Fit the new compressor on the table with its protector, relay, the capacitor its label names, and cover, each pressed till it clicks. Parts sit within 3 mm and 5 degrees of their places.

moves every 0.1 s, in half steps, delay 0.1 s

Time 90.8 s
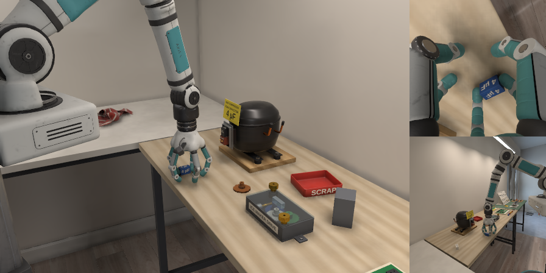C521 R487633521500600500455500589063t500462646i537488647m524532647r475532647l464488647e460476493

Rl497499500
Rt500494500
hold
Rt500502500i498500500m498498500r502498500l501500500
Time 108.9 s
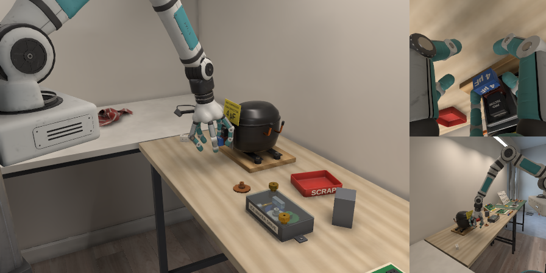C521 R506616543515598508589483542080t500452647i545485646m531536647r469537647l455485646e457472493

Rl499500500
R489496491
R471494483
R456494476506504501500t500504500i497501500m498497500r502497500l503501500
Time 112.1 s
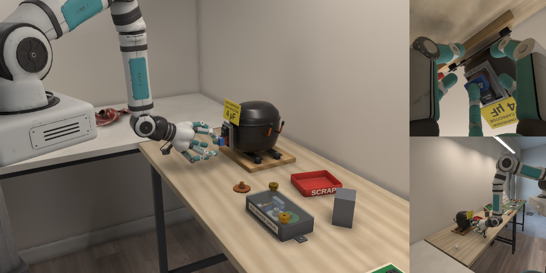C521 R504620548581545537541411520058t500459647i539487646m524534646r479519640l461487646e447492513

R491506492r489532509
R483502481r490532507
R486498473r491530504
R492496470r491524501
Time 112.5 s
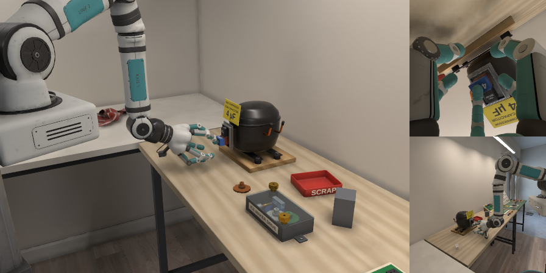C521 R500622546580546538541411520066t500459647i539487646m524534646r477534649l461487646e446492514

R499496478r494515499
Rr500494498
Rr505481497
Rr506480497
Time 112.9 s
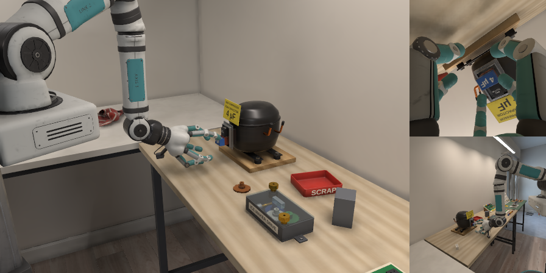C521 R499622542580546539542411520080t500459647i539487646m524534646r470554649l461487646e447491513

hold
Rr503494499
R496488495t500496500i504499500m503503500r499501500l496499500
R489468491497500501500t500493500i508498500m505506500r496505500l492498500
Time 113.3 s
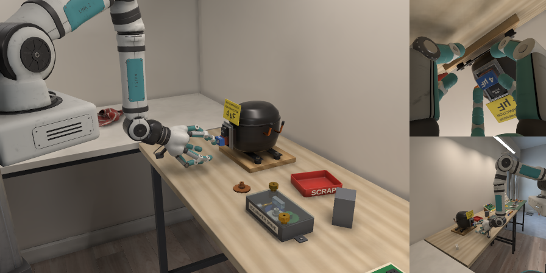C521 R499622542579547539542412521067t500459647i539487646m524534646r475535647l461487646e447491513

R481448484495498501500t500493500
R477432480495498501500
R486428473493502500500
R503432463493508500500
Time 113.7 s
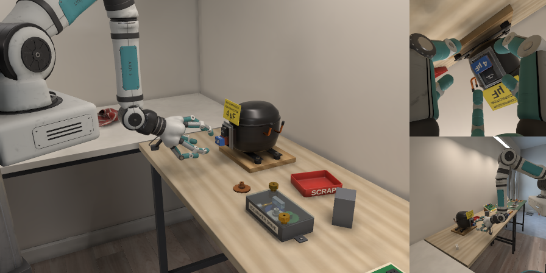C521 R495612540579549538542413524081t500451647i546485646m528539647r472539647l454485646e443480508

R525446450492514502500
R550462439494522503500
R568474431495526501500
R576480426495528501500
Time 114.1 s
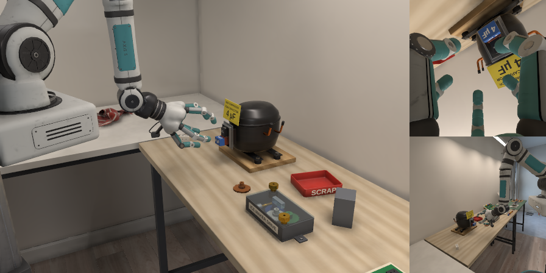C521 R500600529581552527546415524082t500451647i547485646m529540647r472540647l453485646e442467498

R579484425495530504500
R580484427497530505500
R580484424500528504500
R580482424501528503500
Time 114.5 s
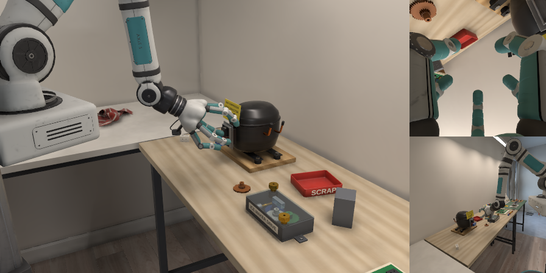C521 R518597513583555507553417516082t500451647i547485646m529540647r472540647l453485646e450463489

R580484424500530504500
R580484427501528505500
R581484425504526505500
R581484425504526505500
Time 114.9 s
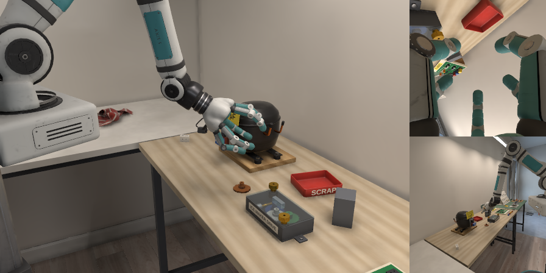C521 R536593496581558490558419504082t500451647i547485646m529540647r472540647l453485646e457462479

R580484424505526503500
R579484426505524503500
R579486426507520504500
R577490429507518504500
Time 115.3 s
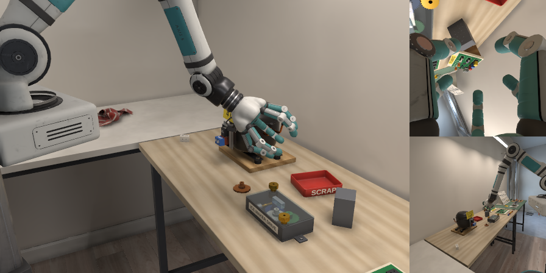C521 R554590479576561478560421490082t500451647i547485646m529540647r472540647l453485646e464462470

R570502437508516502500
R560518449506512501500
R548534461504508500500
R539546474
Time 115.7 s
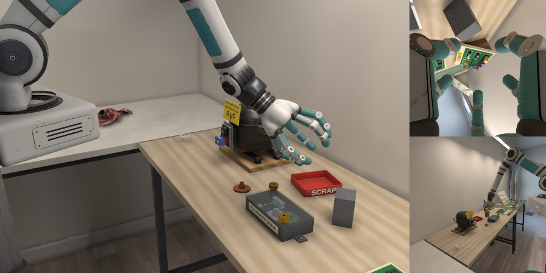C521 R569592466571564472560423478082t500451647i547485646m529540647r472540647l453485646e471466463

R528548484
R517542491
R509526493
R502510497
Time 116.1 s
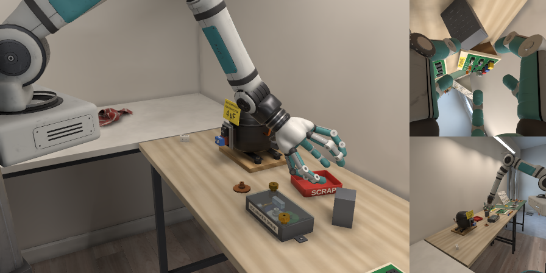C521 R576602462571565472560424476082t500451647i547485646m529540647r472540647l453485646e479475462

R498500499
hold
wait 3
R497496501
hold
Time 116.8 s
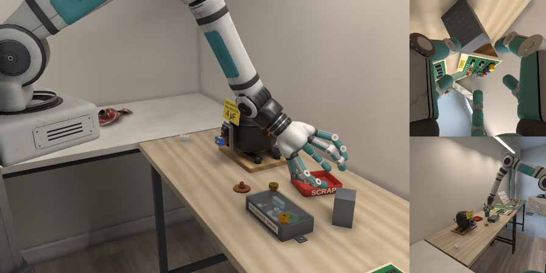C521 R577603461571564472560423476082t500451647i547485646m529540647r472540647l453485646e480477462

hold
hold
R502500501
R505504503502502501500
R509516501
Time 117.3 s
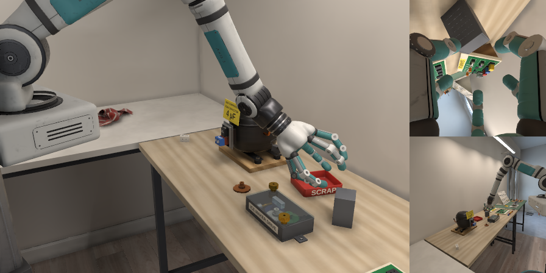C521 R577603462571564472560423476082t500451647i547485646m529540647r472540647l453485646e480477463

R512526495
R514536492
R517540491
R517542491
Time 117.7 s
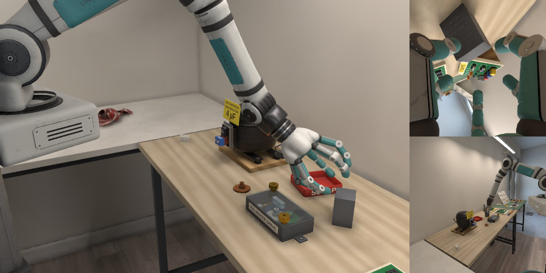C521 R580609461570565471560424475082t500451647i547485646m529540647r472540647l453485646e483482463

R516540493
R514536492
R511528493t500502500i498500500m499499500r501498500l501500500
R507516495t500505500i495501500m497496500r503496500l505501500
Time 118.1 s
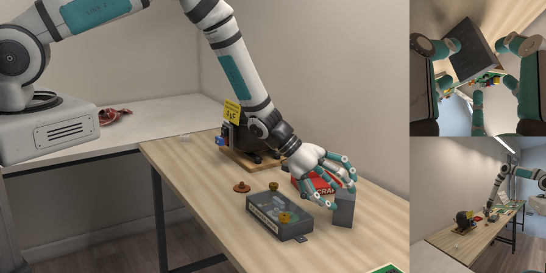C521 R584619459570565471560424475082t500451647i547485646m529540647r472540647l453485646e489492462

R501506498t500505500r503496500
Rt500505500i495502500m497496500r503496500l505501500
R498498499t500504500i496502500m497496500r502496500l504502500
Rt500504499i495502499m497496499r503496499l505502499
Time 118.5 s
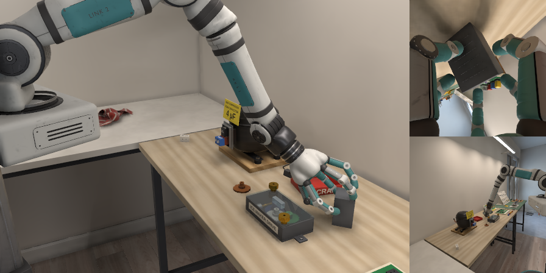C521 R585621459570565472560424475072t500456647i542486646m526536647r474536647l458486646e489493462

Rt500501500i499500500m500499500r501499500l501500500
Rt500504500i497501500m499498500l503501500
Rt500504500i496501500m498497500l504501500
Rt500505500i496501500l504501500
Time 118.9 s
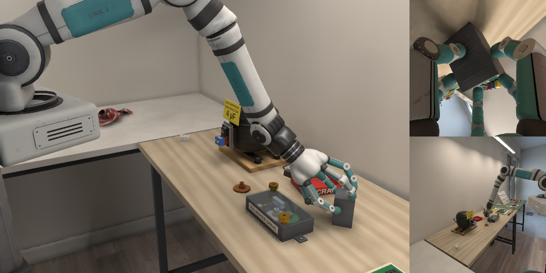C521 R585621459571565472560424475065t500461646i538488646m524533646r476534647l462487646e489493462

Rt500505500i496501500m501501500l504501500
Rt500499500i496501500l501500500
Rt500501499i498501499m499497499r501498499l502501499
Rt500504498i494501498m495493498r504494498l506502498
hold
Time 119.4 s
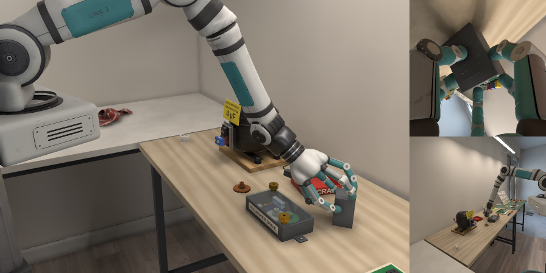C521 R585621459571565472560424475063t500463646i535489646m524533646r476533646l464489646e489493462

hold
Ri495502498m498495499
hold
R497500501500500500500r502496499
Rt500502500
R498496499
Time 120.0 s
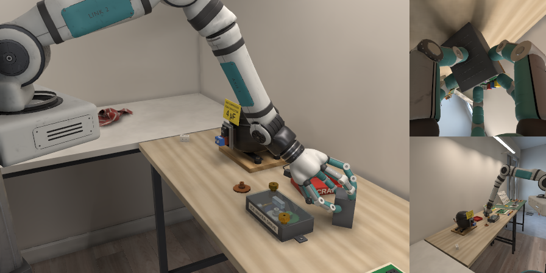C521 R585621459571564471560424476059t500465646i534489646m522532646r478532646l465489646e489494463

R498486499
R498474499r501496499
R498462499i494501498m499496499l506501498
R497456498m500497499
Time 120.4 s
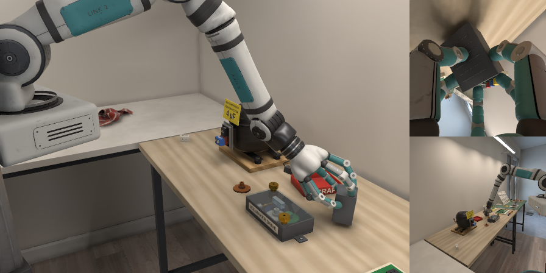C521 R585618459571565472560424476056t500465646i535490646m521530646r478530645l465489646e488491462

R498458499
R498468499
R498482499
Rt500503499i494500498r499499500l507500498
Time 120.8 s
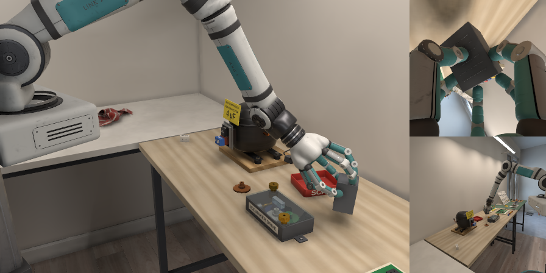C521 R585610459571565472560424475056t500465646i534489646m521529645r478530645l465489646e486485461

hold
hold
R495482501499500497500
R490464506499498495500
R474456517499496495500i493500498m501499500
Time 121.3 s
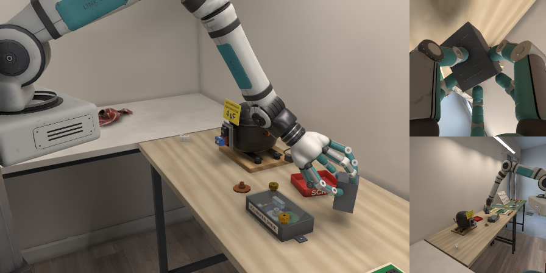C521 R585607460572564471559423476056t500465646i534489646m521529645r478530645l465489646e484482462

R458460529499494497500
R439470545498490499500
R422482558497486501500
R410492566496482502500
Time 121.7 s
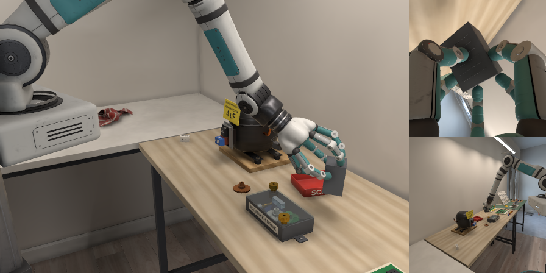C521 R576601466574562475559422479056t500465646i534489646m521529645r478530645l465489646e479475464

R406496570495480504500
R406498570496480502500
R407498568496480502500
R407498568498478503500
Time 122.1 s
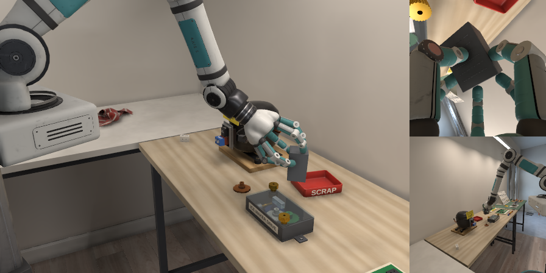C521 R556600482576563484562422491056t500465646i534489646m521529645r478530645l465489646e470468471

R407498568498476503500
R407500568499474502500
R407498568499474502500
R407498568500474500500
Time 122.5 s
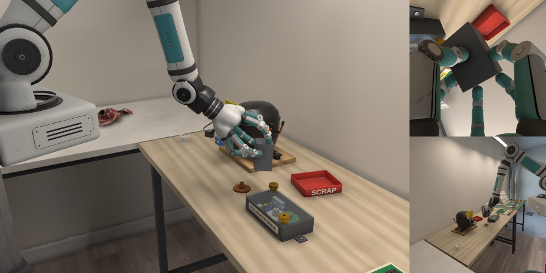C521 R536600497577564496564423504056t500465646i534489646m521529645r478530645l465489646e460464479

R409498567500474500500
R409498567502472501500
R409498567502470501500
R408498566503470499500
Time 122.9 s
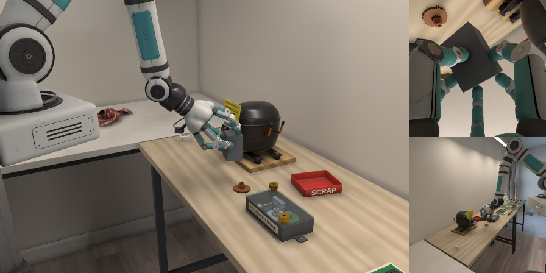C521 R515599513576564511562424517056t500465646i534489646m521529645r478530645l465489646e450461486

R410500566503472499500
R426504563504476500500
R448508557507480500500
R477516547507486500500t500504499i493499498m502499500r498500501
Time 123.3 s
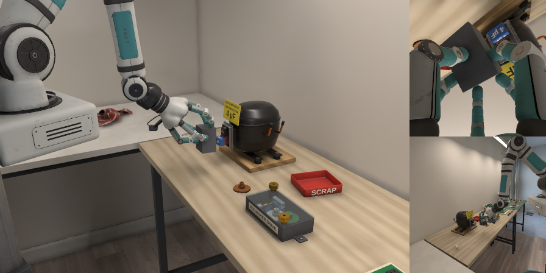C521 R496600529572563528557423528056t500465646i534489646m521529645r478530645l465489646e440460492

R502520536507494500500
R519522523507500500500
R524518514505502499500
R516508505
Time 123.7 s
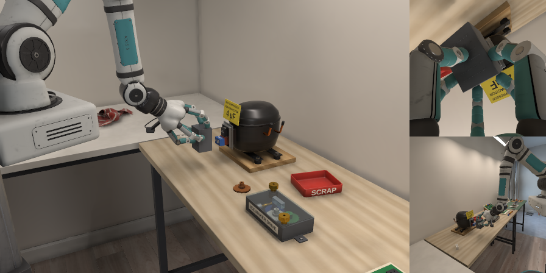C521 R495604538571561535555421527056t500466646i534489646m522529646r478530646l465489646e441466498

hold
hold
R499498497
hold
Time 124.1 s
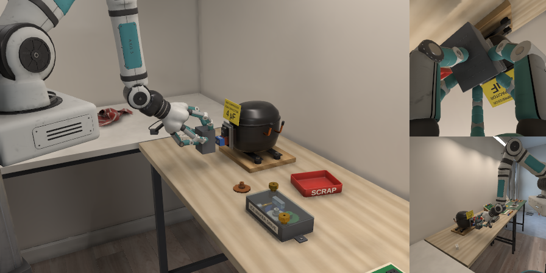C521 R497605539571561535555420526056t500466646i534489646m522529646r478530646l465489646e442468499

hold
R502498497t500503499m500499500r500499500
R503498495
hold
hold
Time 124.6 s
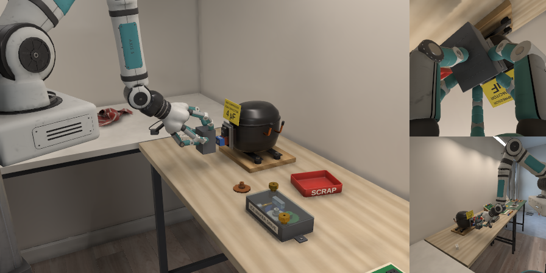C521 R497606539571561535555420526056t500466646i534489646m522529646r478530646l465489646e443468499

hold
R514494504500500504500
R528492512497498510500
R539492516497498510500
R544494516498500508500m499500500l508499498
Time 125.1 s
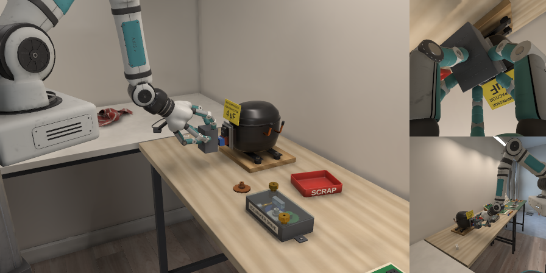C521 R500605540569563535557423527056t500466646i534489646m522529646r478530646l465489646e444466497

R538494515
R528496512499500502500
R519500507l507500498
R512502503501500498500i494499498m498497499l506500498
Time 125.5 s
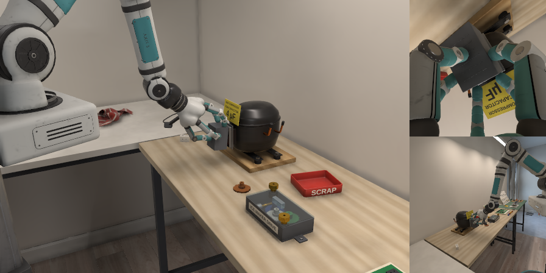C521 R508604544567566534560425528056t500466646i534489646m522529646r478530646l465489646e447466495

R509504501504500493500
R507504500506500490500m498499500l507500498
R503502499505500491500
R501500498502500497500
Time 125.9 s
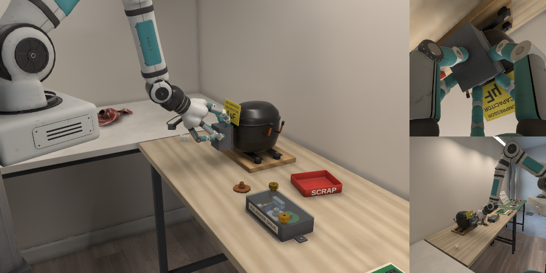C521 R510605545569563535557422527056t500465646i534489646m521529645r478530646l465489646e449469496

hold
Rm500498499r501500500
R503498499
R506500501
R512500503
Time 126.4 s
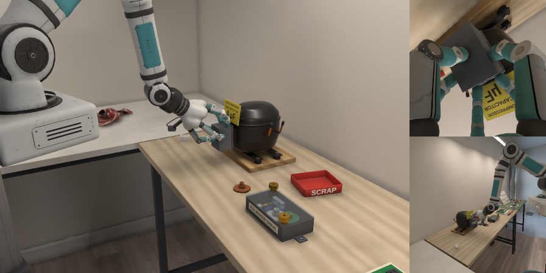C521 R510605545570561536556421526056t500465646i534488646m521529645r478530646l465488646e449470497

R519502507t500503499m501498500r500499500l506500498
R524504510
R526506511i495503499m499498500r502497499l505503499
hold
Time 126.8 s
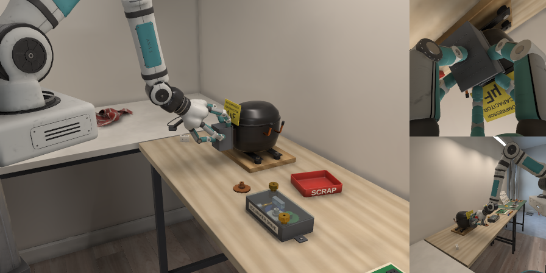C521 R511605546570562536556422526057t500464645i534487646m521529645r478530646l465487646e450470497

R521506508
R513504505
R504502500
R498500496
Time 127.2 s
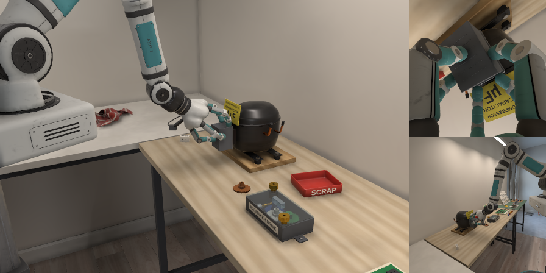C521 R511605546570562536557422526057t500464645i535488646m521529645r478531646l465488646e449470497

R498498496
hold
hold
Rt500501500i497501499m499498500r501498500l503500499
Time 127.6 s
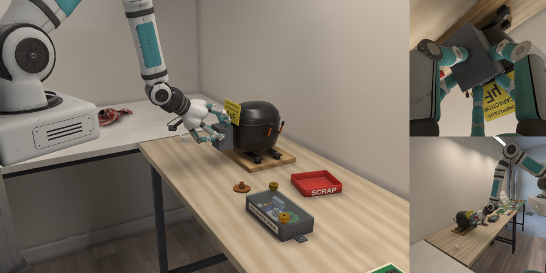C521 R511605545570562536556421526056t500465646i535489646m521529645r479531646l465489646e449470497

Rt500499500i500500499m500501500r500501500l501500500
Ri501500500m501501500r499501500l499500500
Rt500499500
Rt500499500i501500500m501502500r499502500l499500500
Rt500498500i501499500m501502500r499502500l499499500
Rt500494500i505498500m503504500r497504500l495498500
Rt500489501i508497501m505506501r495506501l492497500
Rt500492501i507498500
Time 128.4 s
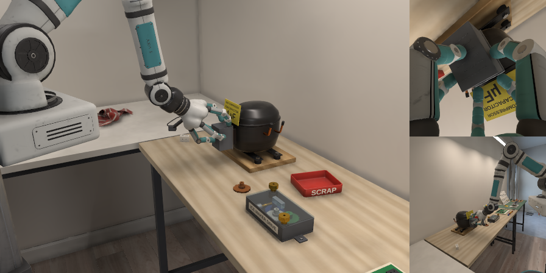C521 R511605545570561536556421526065t500460646i539488646m523533646r476534646l461488647e449470497

Rm504504501
Ri502499500
hold
R494494494
R487488490
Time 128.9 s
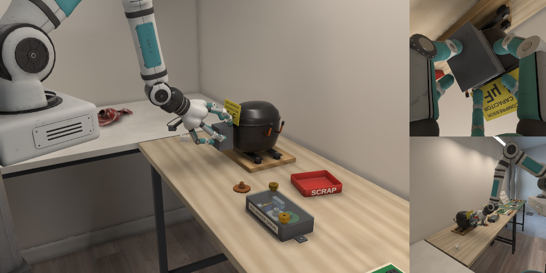C521 R511605545570561536556421526077t500454647i544486647m527537647r473538647l456486647e449470497

R476480486499500502500
R466474480496500502500
R454470475493500508500
R445470472487500513500
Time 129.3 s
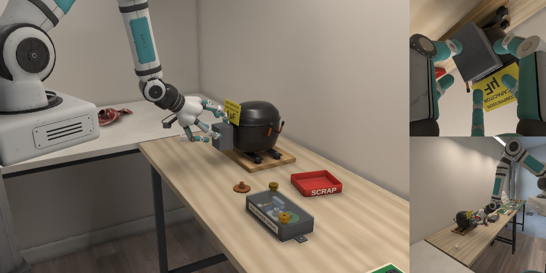C521 R506602543570563535556422527077t500454647i545485647m527538647r473538647l455486647e445465495

R439470469486502520500
R437472465486502524500
R442476468489500523500
R453482477494500522500
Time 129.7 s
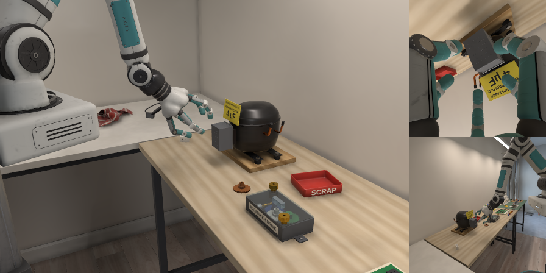C521 R492596536561574528566433534077t500454647i545485647m527538647r473538647l455486647e436454486

R471488486498500515500
R489494491499500506500
hold
hold
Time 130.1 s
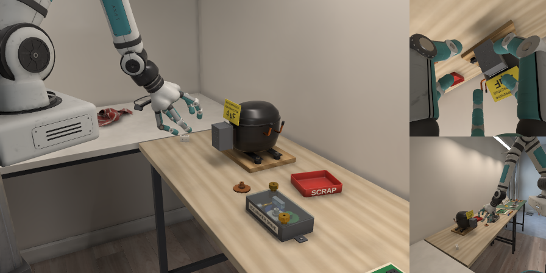C521 R485593533552581526573442536077t500454647i545485647m527538647r473538647l455486647e432449480

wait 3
R500498496
R501498494
hold
hold
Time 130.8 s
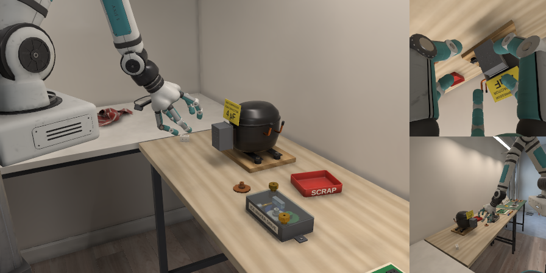C521 R485593533552581526573442536077t500454647i545485647m527538647r473538647l455486647e432449480

hold
hold
R499498497
hold
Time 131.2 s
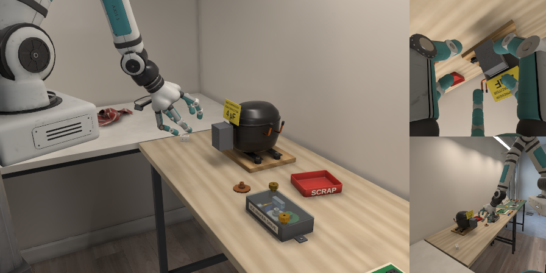C521 R485593533552581526573442536077t500454647i545485647m527538647r473538647l455486647e432449480

hold
hold
hold
hold
